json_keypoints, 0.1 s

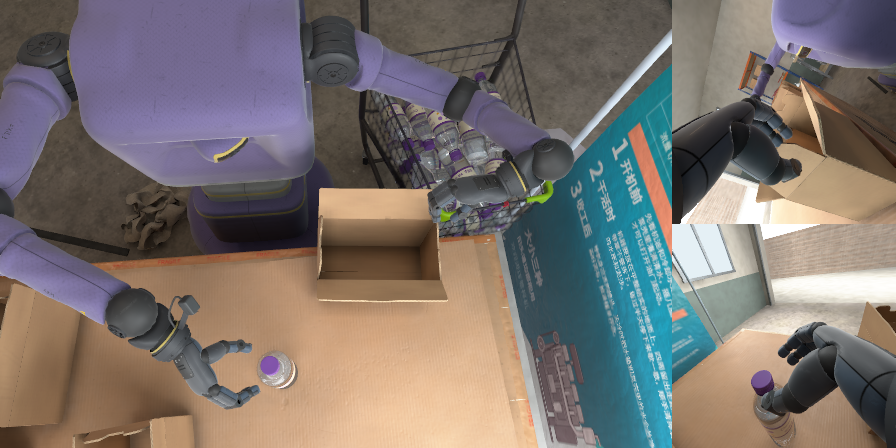R 665 76 251, -6 74 -67, 100 8 0, 52, tips 17 6 106, 26 74 107, 7 74 107. L 411 451 232, 37 -40 -84, 7 91 -41, 29, tips 17 -18 105, 26 -63 106, 7 -63 106. Camera 727 214 1057, -35 3 -93, 8 100 1
{"right": {"points": [672.5, -12.2, 331.6, 629.2, 73.5, 251.1, 700.7, 79.4, 250.8], "thumb": [16.7, 6.4, 105.7], "index": [26.3, 73.8, 106.8], "middle": [7.2, 73.8, 106.8]}, "left": {"points": [366.7, 499.2, 332.5, 412.8, 473.1, 222.0, 409.5, 428.2, 242.3], "thumb": [17.0, -18.0, 105.4], "index": [26.3, -63.0, 106.4], "middle": [7.2, -63.0, 106.4]}}

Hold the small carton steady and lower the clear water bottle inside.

{"right": {"points": [671.2, 4.2, 319.1, 630.8, 89.8, 238.7, 694.4, 95.6, 238.3], "thumb": [16.7, 10.4, 105.7], "index": [26.3, 68.8, 106.8], "middle": [7.2, 68.8, 106.8]}, "left": {"points": [377.3, 501.9, 309.1, 423.1, 473.7, 199.7, 420.2, 434.4, 217.1], "thumb": [17.0, -20.8, 105.4], "index": [26.3, -58.4, 106.4], "middle": [7.2, -62.0, 106.4]}}
